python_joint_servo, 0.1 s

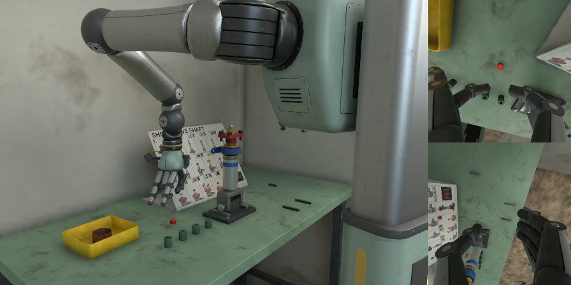R joints 132 53 -133 120 -72 17 -61, 458 -308 279, 0 0 -100, -85 -53 0, 63, tips 0 -41 144, 23 40 146, 0 40 146, -23 39 147. L joints 99 34 -125 107 -59 -1 -74, 476 188 92, -2 0 -100, 57 -82 -1, 29, tips 0 24 129, 23 -98 133, 0 -23 130, -23 -103 129. Torso joints 748. Base. Camera -437 635 423, 83 -54 -16, -55 -84 0
right.servo_j([2.311, 0.932, -2.315, 2.095, -1.259, 0.297, -1.073])
right.gripper.move(0.063)
right.move_thumb(0.000, -0.041, 0.144)
right.move_index(0.023, 0.040, 0.146)
right.move_middle(0.000, 0.040, 0.146)
right.move_ring(-0.023, 0.039, 0.147)
left.servo_j([1.721, 0.589, -2.187, 1.870, -1.025, -0.017, -1.300])
left.gripper.move(0.029)
left.move_thumb(0.000, 0.024, 0.129)
left.move_index(0.023, -0.098, 0.133)
left.move_middle(0.000, -0.023, 0.130)
left.move_ring(-0.023, -0.103, 0.129)
torso.move(0.748)
base.move(0.000, 0.000, 0.000)

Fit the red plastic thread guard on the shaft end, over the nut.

right.servo_j([2.314, 0.933, -2.314, 2.096, -1.261, 0.299, -1.073])
right.gripper.move(0.064)
right.move_thumb(0.000, -0.042, 0.145)
right.move_ring(-0.023, 0.040, 0.147)
left.servo_j([1.657, 0.582, -2.185, 1.833, -0.998, -0.062, -1.359])
left.move_thumb(0.000, 0.023, 0.129)
left.move_index(0.023, -0.102, 0.129)
left.move_middle(0.000, -0.022, 0.130)
left.move_ring(-0.023, -0.103, 0.128)
